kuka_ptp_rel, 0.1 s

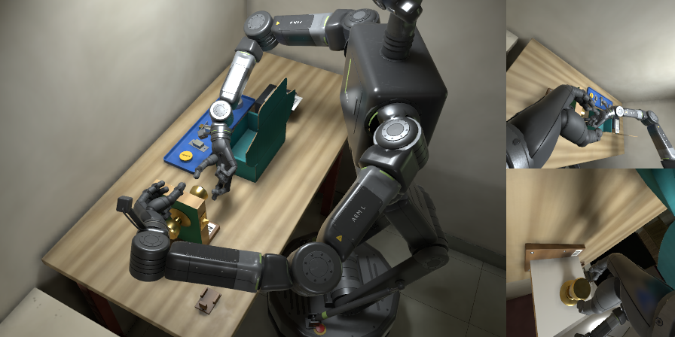R joints 72 34 -106 93 -25 20 -41, 453 54 929, 50 87 0, -61 35 -71, 57, tips 16 10 125, 19 91 128, 6 74 122, -10 40 67, -22 39 60. L joints 65 50 -50 63 132 -85 34, 509 242 1139, -50 -86 -10, -77 39 50, 45, tips 15 -17 124, 23 -77 126, 6 -77 126, -10 -40 66, -22 -39 60. Torso joints 359. Base. Camera 342 921 1939, -2 -68 -74, -100 2 0

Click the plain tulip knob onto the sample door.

R: GRIP(96.0)
R: SET_thumb({thumb_x 0.0, thumb_y 1.3, thumb_z 1.0})
R: SET_index({index_x -1.2, index_y -0.7, index_z 1.0})
R: SET_middle({middle_x -1.3, middle_y 0.3, middle_z 0.9})
L: GRIP(45.2)
